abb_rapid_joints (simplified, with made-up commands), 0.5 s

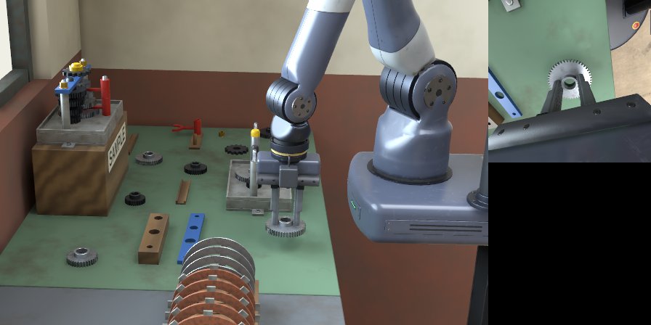R joints -28 33 124 0 23 120, 304 131 59, 0 0 -100, -100 2 0, 27. Torso joints 575. Camera 368 1437 669, 1 -93 -36, -100 -2 2
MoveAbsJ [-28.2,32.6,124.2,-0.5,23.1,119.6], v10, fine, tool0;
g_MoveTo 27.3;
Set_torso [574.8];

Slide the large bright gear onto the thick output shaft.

MoveAbsJ [-12.2,15.2,123.7,-0.3,40.9,103.3], v300, fine, tool0;
g_MoveTo 17.5;
